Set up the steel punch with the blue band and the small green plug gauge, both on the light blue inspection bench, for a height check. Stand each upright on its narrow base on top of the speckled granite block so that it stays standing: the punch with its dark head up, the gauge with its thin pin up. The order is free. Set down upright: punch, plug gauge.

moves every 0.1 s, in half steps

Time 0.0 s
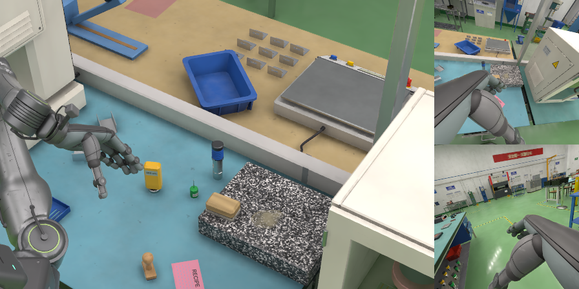C543 R529846312576564512526486404114t518487647i525624648m505625649r485625645l467623622e430860279 L446778523549572452457472414114t518513647i525376648m505376649r485375645l467377622e363763591

R498498501 L498500501
hold
Li501500500r500513501l500503501
Li502500500m501500500r500549492l502526508
Li503500500m502500500r502569465l507563495
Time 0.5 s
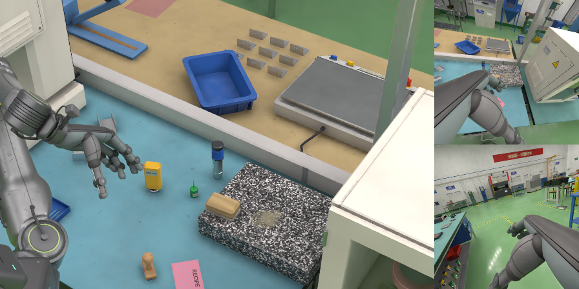C543 R529846312576564512526486404114t518487647i525624648m505625649r485625645l467623622e430860279 L446778523549572452457472414114t518513647i527376649m505376649r485412641l468396629e363763591

Lm502500500r503556438l509570461
Lm502500500r503525446l506543446
Lr501504472l501510459
Ll500499485
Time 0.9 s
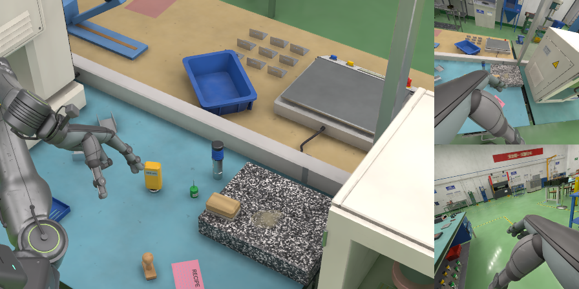C543 R529846312576564512526486404114t518487647i525624648m505625649r485625645l467623622e430860279 L446778523549572452457472414114t518513647i528376648m508376649r488452579l474454575e363763591

Ll500498495
R498494499 L498496501l501500498
R498486499e500490500 L498488501l501500498e498488499
R498474499e500478500 L496476501l500500498e500476500
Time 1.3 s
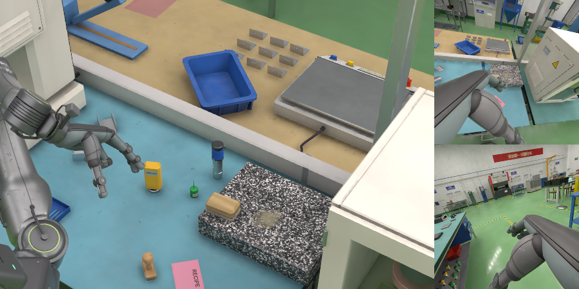C543 R529845312576564512526486404114t518487647i525624648m505625649r485625645l467623622e430859279 L446777523549572452457472414114t518513647i528376648m508376649r488452579l475454572e363762590

R498462499e499466502 L496462501e502462501
R498450501e500454500 L496450501l500500499e497450497
R498438501e502442499 L498438501e486440490
R498434501e505438497 L498434499e484436489
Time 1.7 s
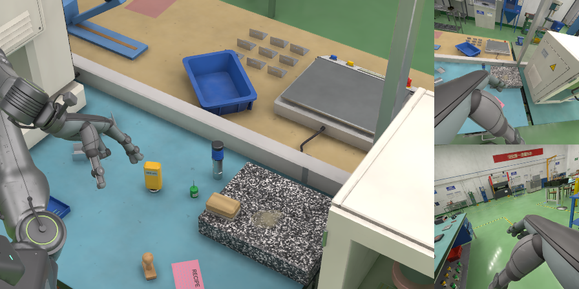C543 R529837312576564512526486404114t518487647i525624648m505625649r485625645l467623622e430852279 L446769523549572452457472414114t518513647i528376648m508376649r488452579l474454571e362756590

R498434499e504436499 L498434499e488436490
R496438499e502440501 L498438499e497440497
R498440501e500442500 L498440501e500442500
R498440501e500444500 L498442501e500442500
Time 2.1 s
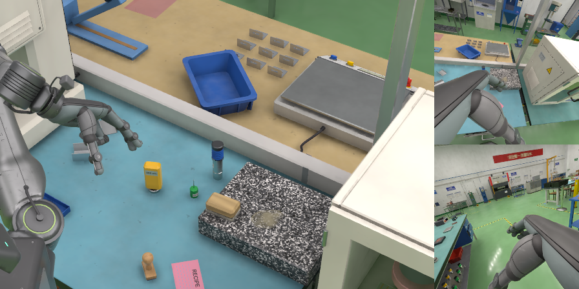C543 R529827312576564511526486404114t518487647i525624648m505625649r485625645l467623622e430842278 L446759523549572451457472414114t518513647i528376648m508376649r488452579l474454571e360746589

R498438501e502442501 L498440501e498442499
R498440501e499446502 L496442501e502444501
R498440501e499444502 L496442501e502442501
R498440501e499444502 L496442501e502442501
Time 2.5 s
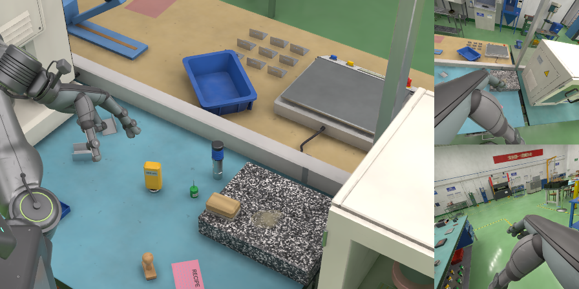C543 R529818312576564512526486404114t518487647i525624648m505625649r485625645l467623622e431833278 L446750523549572451457472414114t518513647i528376648m508376649r488452579l474454571e360737589

R498440501e500444500 L498440501e500440500
R498440501e500444500 L498440501e500442500
R498440501e500444500 L498442501e500442500
R498442499e499446502 L498444501e502444501
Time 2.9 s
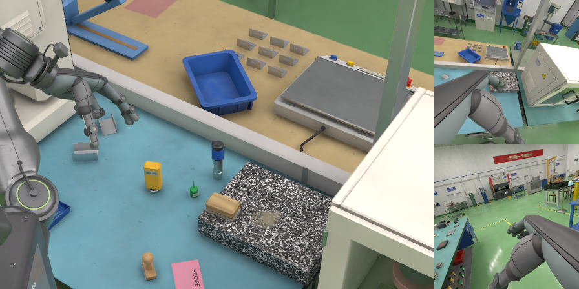C543 R529809312576564512526486404114t518487647i525624648m505625649r485625645l467623622e431824278 L446741523549572451457472414114t518513647i528376648m508376649r488452579l474454571e360727588

R498444499e499448502 L498446501e505446504
R498446499e499450502 L498446501e505446504
R498444501e499448502 L498446501e503446503
R498444501e499448502 L496444501e502444501
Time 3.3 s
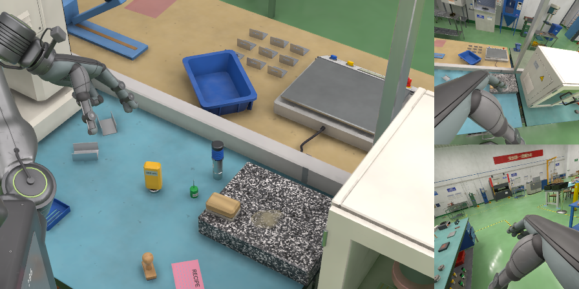C543 R529800312576564512526486404114t518487647i525624648m505625649r485625645l467623622e430815278 L446732523549572452457472414114t518513647i528376648m508376649r488452579l474454571e360719589

R496446501e499450504 L496446501e507446504
R496452501e496458505 L496454501e517450512
R496464501e496468505 L498466501e519462512
R498478501 L498478501e514476508
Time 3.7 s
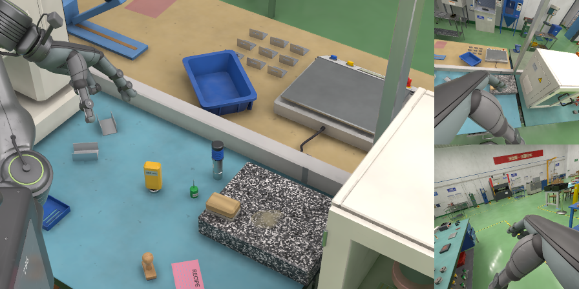C543 R529793312576564512526486404114t518487647i525624648m505625649r485625645l467623622e430808279 L446725523549572452457472414114t518513647i528376648m508376649r488452579l474454571e362711590

hold
hold
hold
hold
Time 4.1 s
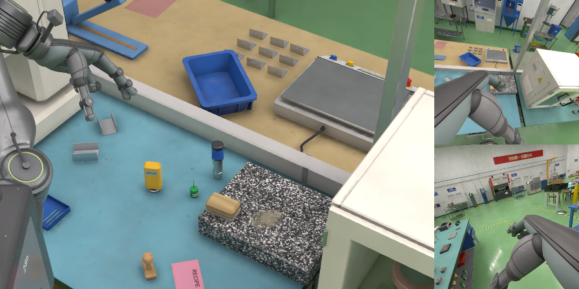C543 R529793312576564512526486404114t518487647i525624648m505625649r485625645l467623622e430807279 L446724523549572452457472414114t518513647i528376648m508376649r488452579l474454571e363710591

hold
L498498501
L499498502498498501500
L502498501496496501500
L504496501491496502500
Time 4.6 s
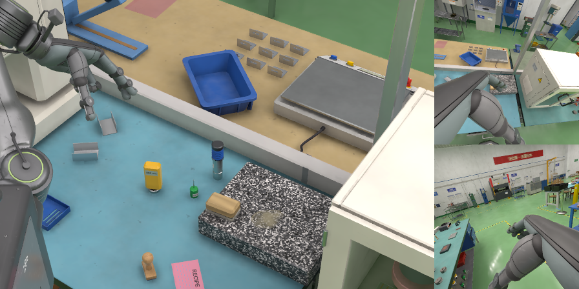C543 R529793312576564512526486404114t518487647i525624648m505625649r485625645l467623622e430807279 L446724523549572451458471414114t518513647i528376648m508376649r488452579l474454571e363709590

L506496502491494502500
L507494504489492503500
L511494505486490504500
L511492505484490506500
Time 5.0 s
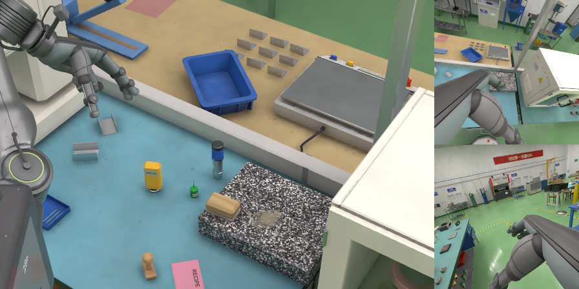C543 R529793312576564512526486404114t518487647i525624648m505625649r485625645l467623622e430807279 L448724523550570449461465414114t518513647i528376648m508376649r488452579l474454571e365709591

L513494506481488507500
L517494507481486507500
L519494508479484508500
L520492508477482508500
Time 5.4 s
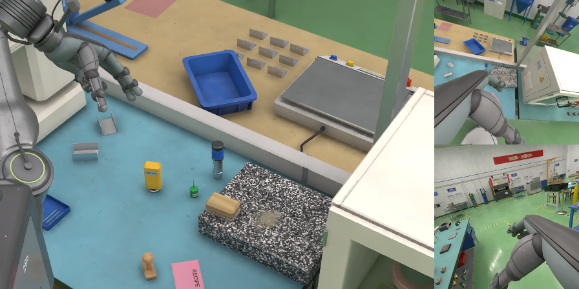C543 R529793312576564512526486404114t518487647i525624648m505625649r485625645l467623622e430806279 L451723524551566445469455416114t518513647i528376648m508376649r488452579l474454571e369709593

L522494511474480509500
L524494511474478511500
L527496514471476512500
L530496517471474514500
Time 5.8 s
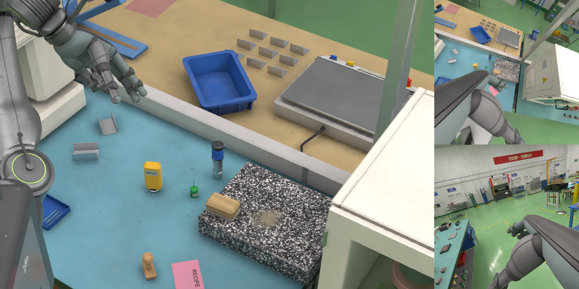C543 R529793312576564512526486404114t518487647i525624648m505625649r485625645l467623622e430806279 L455721525554561442481442421114t518513647i528376648m508376649r488452579l474454571e374709594

L532498518468472515500
L534500521468470517500
L535504521468466517500
L537506524467464519500
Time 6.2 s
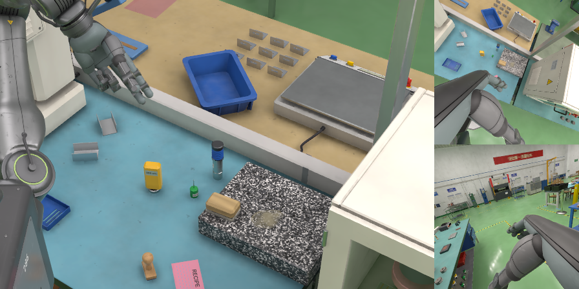C543 R529793312576564512526486404114t518487647i525624648m505625649r485625645l467623622e430806279 L461721528558556441499428431114t518513647i528376648m508376649r488452579l474454571e381710597

L538510526466462521500
L541512531463460524500
L542516534463458526500
L543522536464456529500
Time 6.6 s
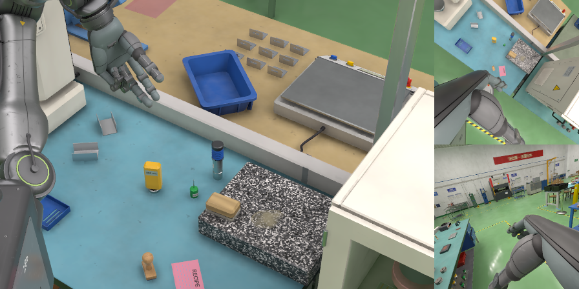C543 R529793312576564512526486404114t518487647i525624648m505625649r485625645l467623622e430806279 L468723532564552443522417449114t518513647i528376648m508376649r488452579l474454571e389712599

L545526539464454531500
L542530542465452531500
R496496499 L541536544465450533500e562544523
L541544546464448537500e562550523
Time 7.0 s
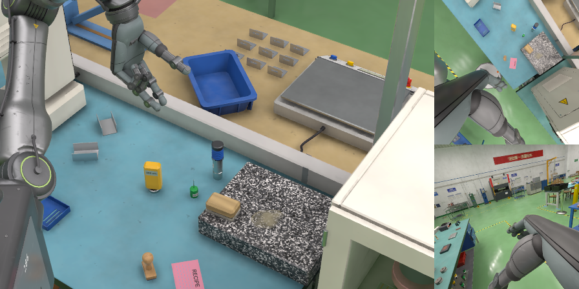C543 R529793312576564512526486404114t518487647i525624648m505625649r485625645l467623622e430806279 L476727539568553450547415475114t518513647i528376648m508376649r488452579l474454571e395716601

L539550549465446542500e554550521
L537556551466444544500e549548519
L534560554467442547500e545552518
L530568553469440549500
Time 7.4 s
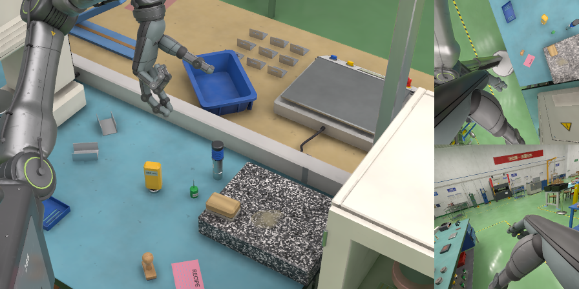C543 R529792312576564512526486404114t518487647i525624648m505625649r485625645l467623622e430806279 L483736547569560459569428508114t518513647i528376648m508376649r488452579l474454571e404723604

L526574554470440552500
L521580554471438554500
L518584558472438558500
L514590557471436560500
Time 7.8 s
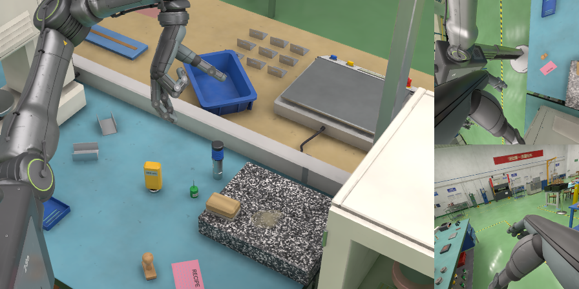C543 R529792312576564512526486404114t518487647i525624648m505625649r485625645l467623622e430806279 L487749556561574470577454544114t518513647i528376648m508376649r488452579l474454571e409733607

L509596555473436563500
L503602553474434567500
L498608554473434569500
L497616551475432570500
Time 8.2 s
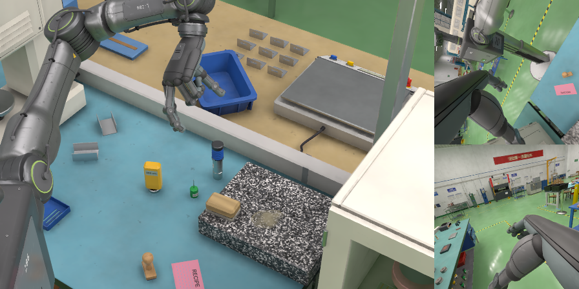C543 R529792312576564512526486404114t518487647i525624648m505625649r485625645l467623622e430806279 L488765565541588475566491575114t518513647i528376648m508376649r488452579l474454571e412745609

L498620548475432568500
L502622540475432561500
L508622536478434552500
L518620530482436538500
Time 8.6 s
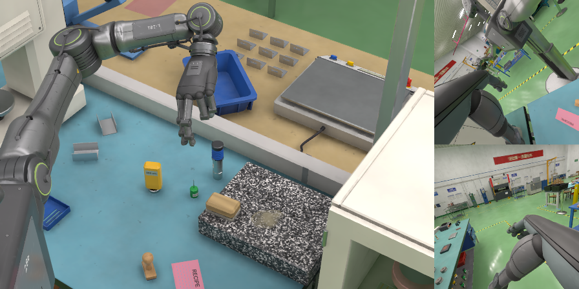C543 R529792312576564512526486404114t518487647i525624648m505625649r485625645l467623622e430806279 L488785572518594472532521592114t518513647i528376648m508376649r488452579l474454571e411758610

L529616528487438521500
L540606527494442505500
L548592529501450490500
L551578532508456481500
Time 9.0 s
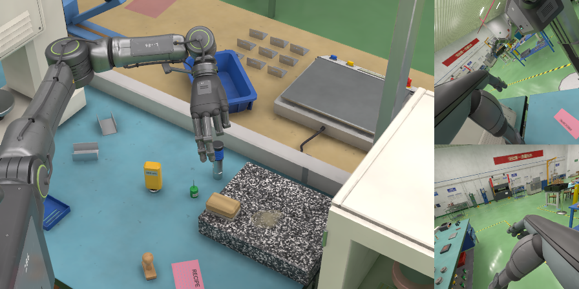C543 R529792312576564512526486404114t518487647i525624648m505625649r485625645l467623622e430806279 L494803577518594472499528596114t518513647i528376648m508376649r488452579l474454571e406766611

L552568535512462474500
L551560538517464470500
L550554542521468466500
L547546545525470466500
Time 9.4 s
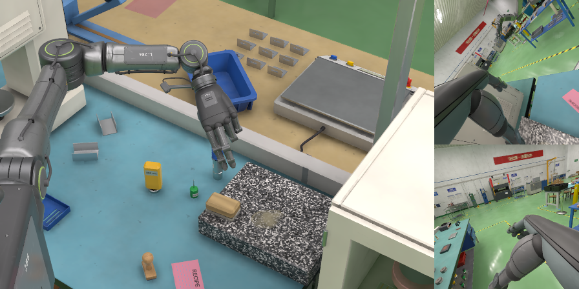C543 R529792312576564512526486404114t518487647i525624648m505625649r485625645l467623622e430806279 L504814584535592484482523596114t518513647i528376648m508376649r488452579l474454571e401766611

L541542550525472466500
L538538553527472466500
L533534556527474466500
L529528555526474468500
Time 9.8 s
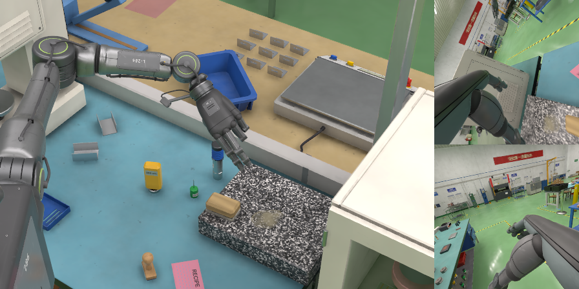C543 R529792312576564512526486404114t518487647i525624648m505625649r485625645l467623622e430806279 L511821593551586503470515594114t518513647i528376648m508376649r488452579l474454571e397765611

L525522556524472470500
L522516553519468472500
L518512551512466474500
L513508548505462476500
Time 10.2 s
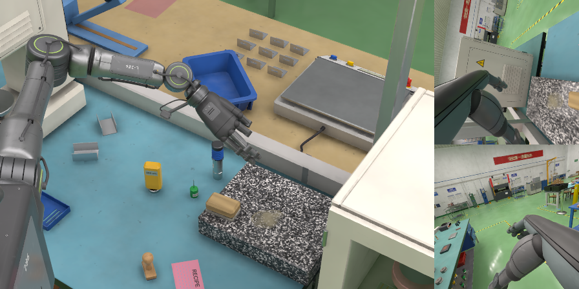C543 R529792312576564512526486404114t518487647i525624648m505625649r485625645l467623622e430806279 L516825603561577521456510589114t518513647i528376648m508376649r488452579l474454571e393764611

L509506547496458478500
L506504543485454479500
L502504542475450480500
L498504541464446481500
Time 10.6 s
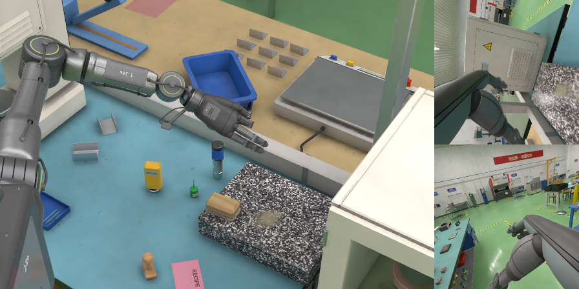C543 R529792312576564512526486404114t518487647i525624648m505625649r485625645l467623622e430806279 L517826611563571532438521575114t518513647i528376648m508376649r488452579l474454571e389765611

L494504542455442482500
L489506543445438481500
L485508543439436482500
L480510544432436482500
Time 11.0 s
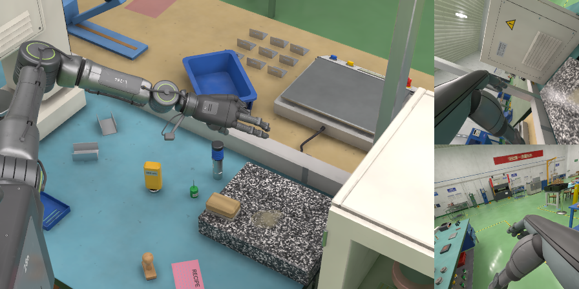C543 R529792312576564512526486404114t518487647i525624648m505625649r485625645l467623622e430806279 L517827617559574531421545542114t518513647i528376648m508376649r488452579l474454571e386769611

L476512545430436481500
L474512544429438479500
L472514544431440479500
L468518543434442478500
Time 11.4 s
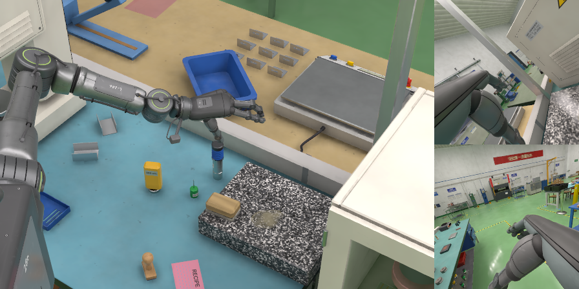C543 R529792312576564512526486404114t518487647i525624648m505625649r485625645l467623622e430806279 L514830624558579521421561493114t518513647i528376648m508376649r488452579l474454571e382773610

L466518542437444479500
L465522542439444480500
L463524541443446481500
L461524540446448479500
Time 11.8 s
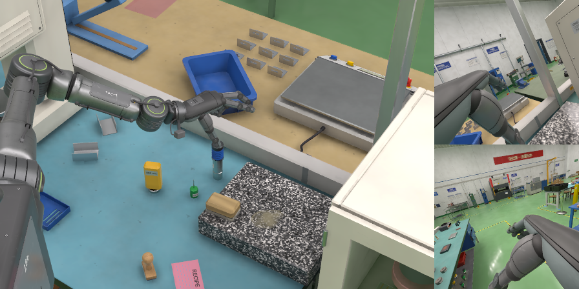C543 R529792312576564512526486404114t518487647i525624648m505625649r485625645l467623622e430806279 L509834630562577512437559450114t518513647i528376648m508376649r488452579l474454571e379777609

L459526538449450481500
L458526535451452481500
L456528535455454482500
L457528533460454482500
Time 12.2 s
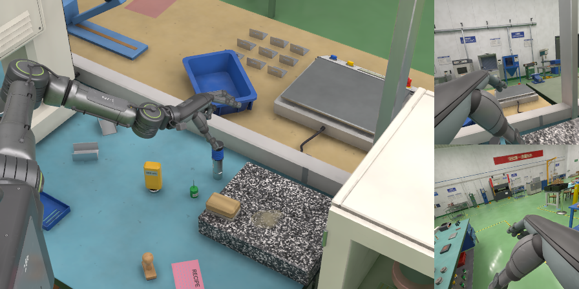C543 R529792312576564512526486404114t518487647i525624648m505625649r485625645l467623622e430806279 L503838636568573508460546421114t518513647i528376648m508376649r488452579l474454571e377780608

L455528530462456482500
L454528528465458483500
L455528526467460486500
L455528524469462486500
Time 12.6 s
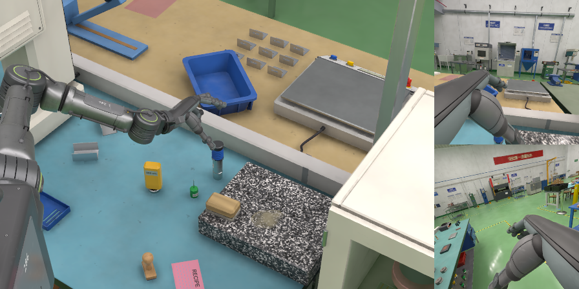C543 R529792312576564512526486404114t518487647i525624648m505625649r485625645l467623622e430806279 L497843641572568510484531406114t518513647i528376648m508376649r488452579l474454571e375783607

L456526520472464488500
L459524519475466486500
L460522515478468489500
L462522514480470490500
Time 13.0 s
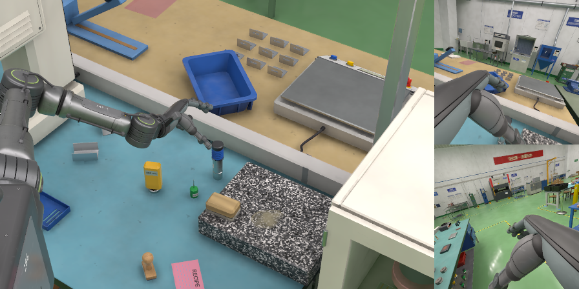C543 R529792312576564511526486404114t518487647i525624648m505625649r485625645l467623622e430806279 L490847645575565515505517402114t518513647i528376648m508376649r488452579l474454571e373786607

L463520512482474490500
L466518511484476491500
L470514508486478492500
L473512506489480495500
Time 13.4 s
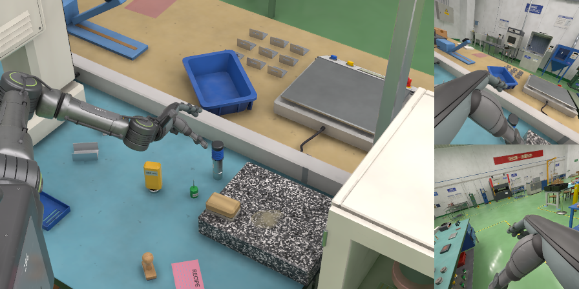C543 R529792312576564511526486404114t518487647i525624648m505625649r485625645l467623622e430806279 L485850647576562519519507402114t518513647i528376648m508376649r488452579l474454571e372787606

L478512504491484495500
L480510504493488496500
L485508502493490496500
L487504502
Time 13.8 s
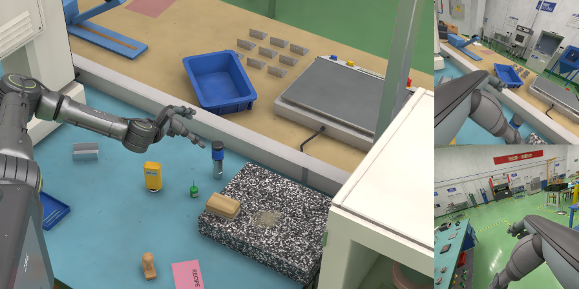C543 R529792312576564511526486404114t518487647i525624648m505625649r485625645l467623622e430806279 L482852648576561522527501404114t518513647i528376648m508376649r488452579l474454571e371788605

hold
L494498500498498499500
L496498499
hold
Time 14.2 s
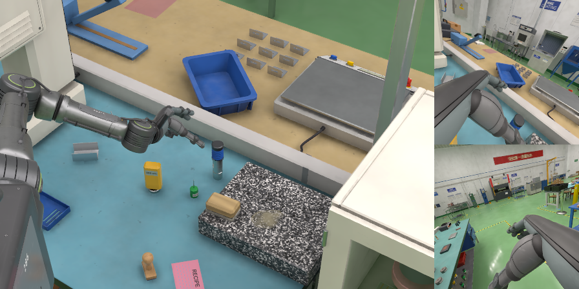C543 R529792312576564511526486404114t518487647i525624648m505625649r485625645l467623622e430806279 L481853648576561523529500404114t518513647i528376648m508376649r488452579l474454571e371788605

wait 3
L497496497
L495494496
hold
hold
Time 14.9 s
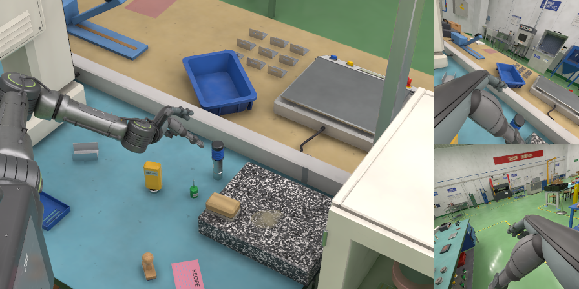C543 R529792312576564511526486404114t518487647i525624648m505625649r485625645l467623622e430806279 L481853648576561523529500404114t518513647i528376648m508376649r488452579l474454571e371787606

hold
L498500499i500501500
L498510499t500496501i500506501m500504500
L498524499t500493501i500509501m500507500
L498548499t500491501i500511500m500510500
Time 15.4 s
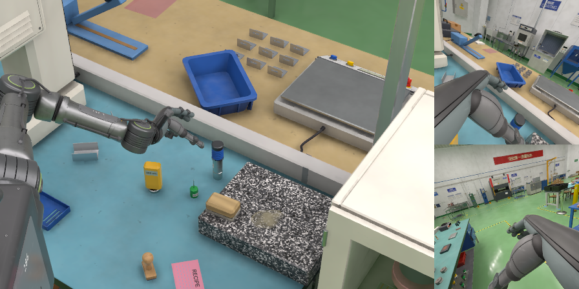C543 R529792312576564512526486404114t518487647i525624648m505625649r485625645l467623622e430806279 L481854648576561522529500404110t518509648i528383650m508380649r488452579l474454571e370789605

L498566499502498501500t500490500i500510500m500510500
L498568499t500490500i500510500m500510500
L499554498t500490500i500510500m500510500
L499532498t500490500i500510500m500511500
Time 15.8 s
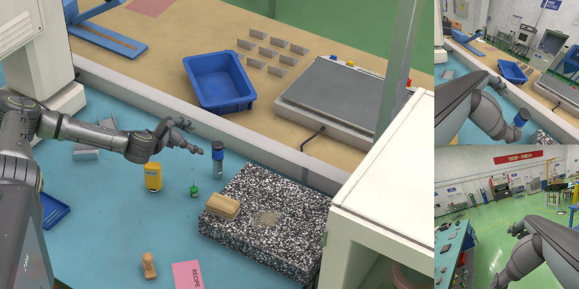C543 R529792312576564512526486404114t518487647i525624648m505625649r485625645l467623622e430806279 L481864648575561523529500404083t518496648i528397649m508393649r488452579l474454571e370803600

Lt500489500i500504500m500511500
L497504497t500492500i500504500m500505500
Lt500497500i500503500m500504500
Lt500501500i500500499m500501500
